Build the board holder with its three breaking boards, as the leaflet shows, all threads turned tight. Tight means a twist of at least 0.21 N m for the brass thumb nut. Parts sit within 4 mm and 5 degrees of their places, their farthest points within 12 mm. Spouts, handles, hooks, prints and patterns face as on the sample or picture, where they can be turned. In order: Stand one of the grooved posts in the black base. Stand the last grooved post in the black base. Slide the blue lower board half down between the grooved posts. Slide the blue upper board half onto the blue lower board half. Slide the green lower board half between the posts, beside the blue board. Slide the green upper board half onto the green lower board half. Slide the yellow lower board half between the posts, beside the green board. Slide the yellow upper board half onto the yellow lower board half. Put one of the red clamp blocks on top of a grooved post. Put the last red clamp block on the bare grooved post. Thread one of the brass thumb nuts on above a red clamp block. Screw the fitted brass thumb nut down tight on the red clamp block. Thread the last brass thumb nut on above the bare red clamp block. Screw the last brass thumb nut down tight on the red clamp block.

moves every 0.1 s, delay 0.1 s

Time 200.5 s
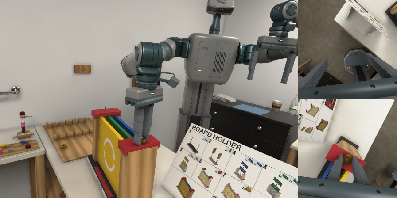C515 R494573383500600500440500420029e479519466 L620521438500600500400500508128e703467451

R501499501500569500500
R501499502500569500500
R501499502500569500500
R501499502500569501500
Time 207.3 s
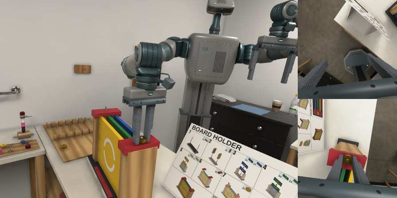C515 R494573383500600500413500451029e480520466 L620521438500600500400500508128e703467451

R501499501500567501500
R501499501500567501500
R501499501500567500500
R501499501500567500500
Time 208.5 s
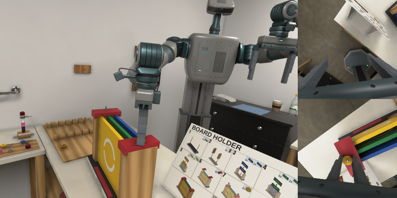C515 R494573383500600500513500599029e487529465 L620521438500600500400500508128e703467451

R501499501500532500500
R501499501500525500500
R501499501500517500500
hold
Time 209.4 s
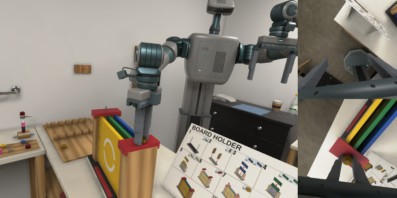C515 R494573383500600500550500586029e490531465 L620521438500600500400500508128e703467451

hold
R500499502
R500497502
R500487502
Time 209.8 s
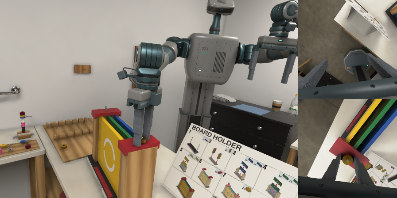C515 R495573383500600500551500586042e490531464 L620521438500600500400500508128e703467451

R499475503e497485495
R492460509500496500500e483475498
R483454517500490500500e469470504
R471464527500484500500e456475515
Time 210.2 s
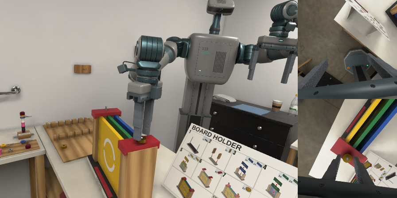C515 R494567383500600500550500586042e488528464 L620521438500600500400500508128e703467451

R462481534500479500500e447481526
R457496539500476500500e441483535
R455503540501475499500e441480540
R456505541501474499500e443476542
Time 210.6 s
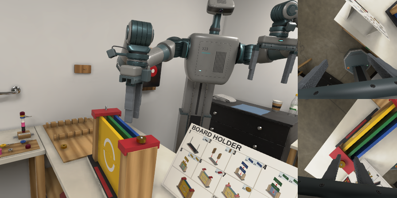C515 R485558391499600499534501594042e471521472 L620521438500600500400500508128e703467451

R456506541501474499500e448475543
R456506541501474499500e455480543
R456506541501475499510
R456506541501475499500
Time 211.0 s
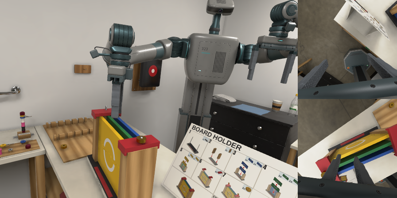C515 R469560406499600499502501600042e453513488 L620521438500600500400500508128e703467451

R456506541500475500500
R456505540500474500500
R457505540500474500500
R457505540500475500500
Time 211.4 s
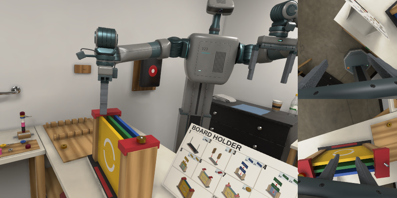C515 R454563419500600500473500596052e442511503 L620521438500600500400500508128e703467451

R457506540500475500500
R456508540500475500500
R457513540500474500500
R457524539501475501500
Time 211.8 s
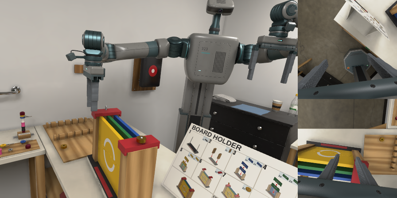C515 R440565432500600499446501584052e435509518 L620521438500600500400500508128e703467451

R459535538500476501500
R460544536500477501500
R462549534500478500500
R463552533500479500500
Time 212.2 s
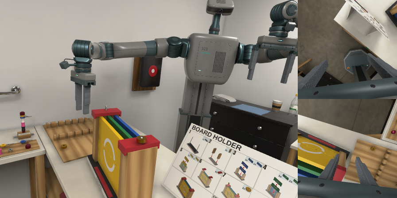C515 R426576445500600500425500566052e431507531 L620521438500600500400500508128e703467451

R464554533500479500500
R463554534500479501500
R464554533500479501500e500505511
R463553533500479501500e501507507
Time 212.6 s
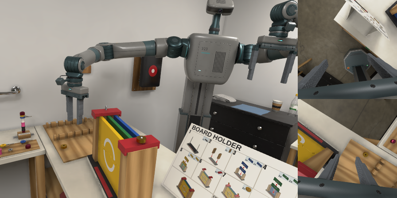C515 R414594456501600500411501546052e430508538 L620521438500600500400500508128e703467451

R464553533500479501500
R464552533500479501500
R466550531500480501500
R472541526499484501500
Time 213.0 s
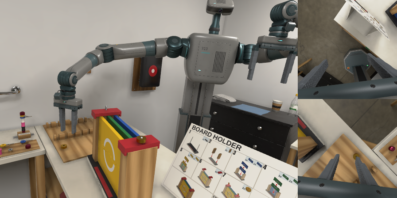C515 R402612467500600500403500523052e430511540 L620521438500600500400500508128e703467451

R479531520499488501500
R488517513500493501500
R495507507
hold
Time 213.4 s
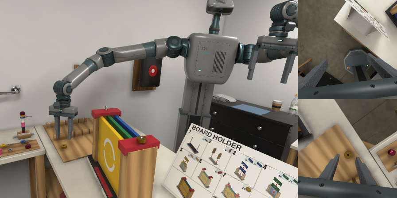C515 R394624474500600500400500509052e431516540 L620521438500600500400500508128e703467451

R501499501500499500500
hold
hold
hold
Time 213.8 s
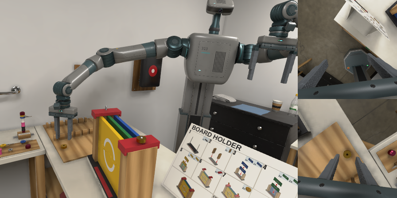C515 R393625475500600500400500507052e432516539 L620521438500600500400500508128e703467451

R501506500
R501514500
R501524501
R501529501
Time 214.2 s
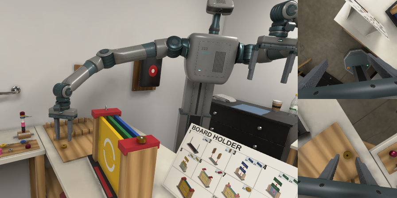C515 R393628474500600500400500507052e432518538 L620521438500600500400500508128e703467451

R501529501
R501523501
R501514501
hold
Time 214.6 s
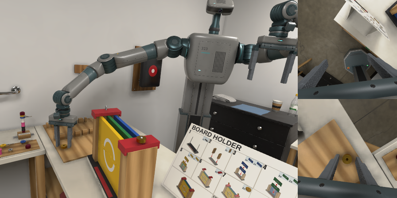C515 R393637474500600500400500507052e435525535 L620521438500600500400500508128e703467451

hold
hold
R501498501500500501460
R501499501500500500460
R501498501500500500460
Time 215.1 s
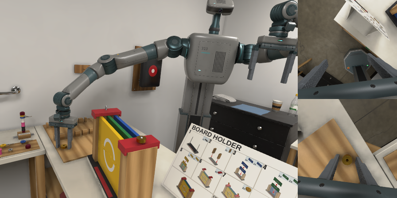C515 R393638474500600500400500507051e435526534 L620521438500600500400500508128e703467451

R501498501500500500490
R501497501500500500490
R501487501499500500490
R501474501
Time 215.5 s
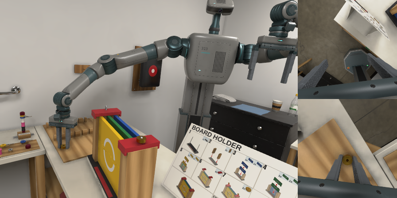C515 R393638474500600500400500507031e435526534 L620521438500600500400500508128e703467451

R502455501500498500500
R506442500500494500500
R510441499500488500500
R514448498500482500500
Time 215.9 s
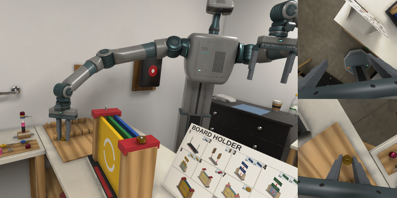C515 R394624474499600500400500503031e432518539 L620521438500600500400500508128e703467452

R517459497500478500500
R517466497500476500500
R518470496500475499500
R518472497500475499500
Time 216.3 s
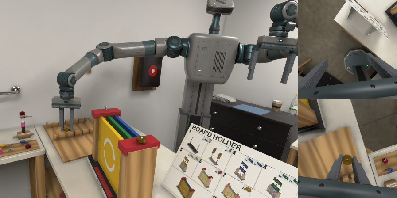C515 R399611473499600500402499478031e429508544 L620521438500600500400500508128e703467451

R518472497500475500500
R518472497500475500500
R518472497500475500500
R518472496500475500500
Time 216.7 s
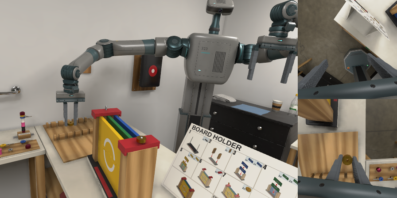C515 R404602471500600500413499451031e428503547 L620521438500600500400500508128e703467451

R518472496500475500500
R518473496500475500500
R518472497500475500500
R518472497500475500500
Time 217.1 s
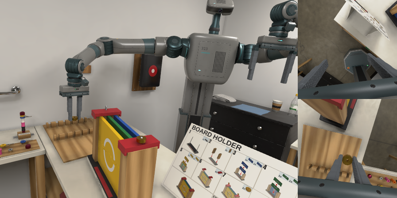C515 R409595469499600500428499431031e428500549 L620521438500600500400500508128e703467451

R518472497500475500500
R518473497501475500500
R518472497500475500500
R518472496500475500500
